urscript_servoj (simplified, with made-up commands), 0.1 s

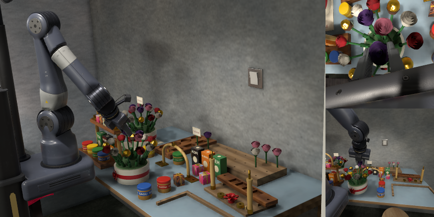R joints 59 5 132 54 49 77, 297 -127 1050, 58 23 -79, 14 -97 -18, 27. Torso joints 575. Base. Camera -514 -1550 1557, 56 79 -25, 81 -59 -7
servoj([1.0225, 0.0960, 2.3101, 0.9362, 0.8599, 1.3523])
rq_move(191)
set_torso([0.575])
set_base([0.000, 0.000, 0.0000])

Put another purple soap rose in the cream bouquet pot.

servoj([1.0189, 0.1049, 2.3065, 0.9415, 0.8545, 1.3483])
rq_move(202)
